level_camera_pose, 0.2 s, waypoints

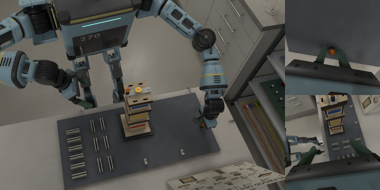R -168 904 569, 55 82 14, 26 -1 -96, 110. L 400 1214 592, 1 100 1, -25 -1 97, 36. Base. Camera 1250, 6 84 53, 100 -7 0
R458726392555582514526499404110 L600804398501600501475499597036 B500500500

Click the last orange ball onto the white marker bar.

hold
